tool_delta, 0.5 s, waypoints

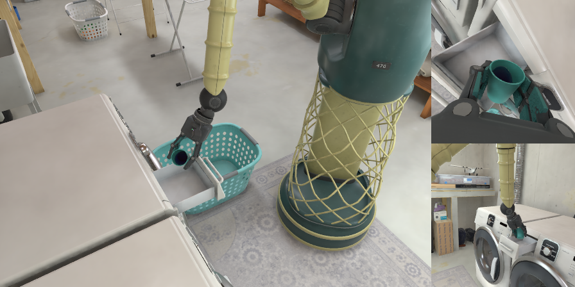R -129 825 804, -48 81 -32, -84 -32 44, 52. Camera 825, -1 69 73, 100 2 0

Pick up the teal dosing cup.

R505510504510489461490
